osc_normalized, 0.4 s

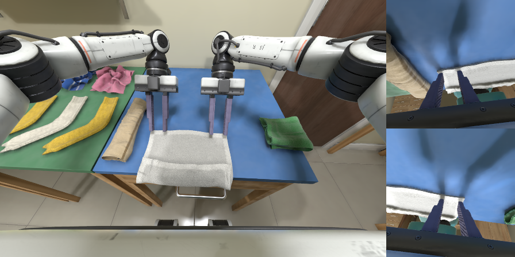R 413 -84 829, -64 3 -77, -5 -100 0, 35. L 429 120 829, -64 3 -77, -5 -100 0, 35. Base. Head 0 52. Camera 145 0 1181, 62 0 -78, 0 -100 0

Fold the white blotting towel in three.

[-0.064, -0.006, 0.027, -0.014, -0.070, 0.000, 0.45, -0.064, 0.012, 0.027, -0.001, -0.070, -0.001, 0.46, 0.000, 0.000, 0.000, 0.000, 0.000]
